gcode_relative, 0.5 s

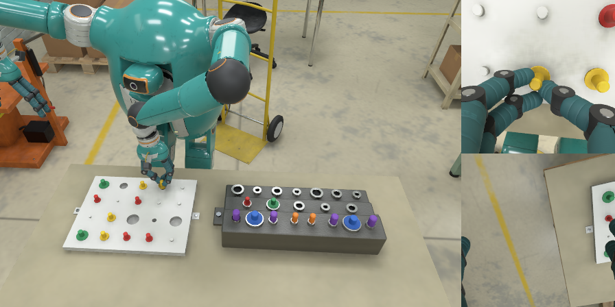R 340 -285 277, 0 0 -100, 0 100 0, 126, tips 0 -75 146, 12 74 147, -12 74 147. L 318 85 49, 5 10 -99, 17 -98 -9, 0, tips 0 9 145, 12 -12 147, -12 -3 144. Base. Camera 960 456 830, -71 -17 -69, -23 97 0

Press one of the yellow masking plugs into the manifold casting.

T2 G91 G1 X9.8 Y78.4 Z43.6
T2 M100 (thumb) 0.0 -0.3 -0.5
T2 M100 (index) 0.0 2.7 -1.5
T2 M100 (middle) 0.0 1.2 -0.8
